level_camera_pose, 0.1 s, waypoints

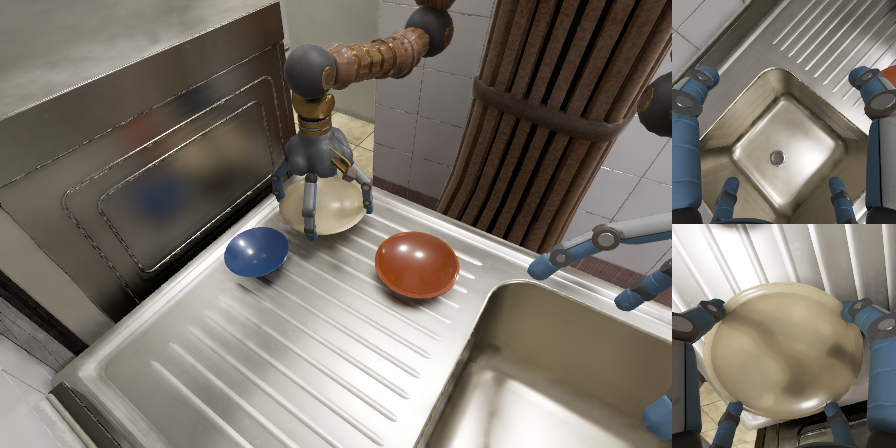R -51 545 585, 0 100 0, -98 0 21, 170, tips 0 -98 180, 94 -1 179, 0 92 180, -93 -1 179. L 282 351 163, -50 84 -20, -71 -26 66, 195, tips 0 110 179, 110 0 179, 0 -110 179, -110 0 179. Camera 593, -3 73 69, 100 4 0
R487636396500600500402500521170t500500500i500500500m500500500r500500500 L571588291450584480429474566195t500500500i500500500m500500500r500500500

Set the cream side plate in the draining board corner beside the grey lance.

R487642396500600500402500521155t500502500i491501501m500493501r509501501
